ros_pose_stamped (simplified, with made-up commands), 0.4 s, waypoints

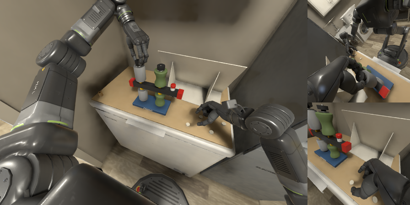R 420 -40 959, -13 49 -87, 97 26 0, 32, tips 16 15 124, 15 79 125, 6 43 74, -10 40 66, -22 39 59. L 490 286 1141, 0 0 -100, 38 93 0, 28, tips 15 -26 123, 24 -70 125, 5 -69 125, -10 -43 56, -22 -42 51. Base. Head 23 44. Camera 99 34 1354, 61 29 -74, 40 -92 -3
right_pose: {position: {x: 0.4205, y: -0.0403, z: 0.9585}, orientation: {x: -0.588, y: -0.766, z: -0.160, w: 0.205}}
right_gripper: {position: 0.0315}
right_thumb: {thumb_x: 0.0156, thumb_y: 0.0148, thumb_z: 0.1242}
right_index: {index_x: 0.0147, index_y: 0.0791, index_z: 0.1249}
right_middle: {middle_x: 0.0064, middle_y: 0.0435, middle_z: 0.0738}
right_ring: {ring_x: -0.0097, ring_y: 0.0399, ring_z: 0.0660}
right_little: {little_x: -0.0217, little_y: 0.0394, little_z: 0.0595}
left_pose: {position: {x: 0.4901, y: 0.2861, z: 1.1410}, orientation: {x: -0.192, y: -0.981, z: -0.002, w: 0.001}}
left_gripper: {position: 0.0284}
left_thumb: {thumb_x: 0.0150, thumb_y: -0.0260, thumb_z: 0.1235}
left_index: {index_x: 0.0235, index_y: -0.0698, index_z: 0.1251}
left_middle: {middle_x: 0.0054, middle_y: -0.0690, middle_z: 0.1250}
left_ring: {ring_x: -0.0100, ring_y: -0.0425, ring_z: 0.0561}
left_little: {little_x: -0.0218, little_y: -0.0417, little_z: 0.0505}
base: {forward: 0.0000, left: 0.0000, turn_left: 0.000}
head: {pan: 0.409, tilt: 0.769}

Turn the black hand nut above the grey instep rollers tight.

right_pose: {position: {x: 0.4207, y: -0.0404, z: 0.9584}, orientation: {x: -0.588, y: -0.766, z: -0.160, w: 0.205}}
right_gripper: {position: 0.0317}
right_thumb: {thumb_x: 0.0161, thumb_y: 0.0146, thumb_z: 0.1247}
right_index: {index_x: 0.0147, index_y: 0.0792, index_z: 0.1249}
right_middle: {middle_x: 0.0064, middle_y: 0.0435, middle_z: 0.0739}
right_little: {little_x: -0.0216, little_y: 0.0394, little_z: 0.0596}
left_pose: {position: {x: 0.4902, y: 0.2862, z: 1.1412}, orientation: {x: 0.036, y: -0.999, z: -0.004, w: -0.001}}
left_gripper: {position: 0.0325}
left_thumb: {thumb_x: 0.0149, thumb_y: -0.0246, thumb_z: 0.1237}
left_index: {index_x: 0.0234, index_y: -0.0716, index_z: 0.1252}
left_middle: {middle_x: 0.0052, middle_y: -0.0705, middle_z: 0.1252}
left_ring: {ring_x: -0.0101, ring_y: -0.0428, ring_z: 0.0560}
left_little: {little_x: -0.0213, little_y: -0.0413, little_z: 0.0507}
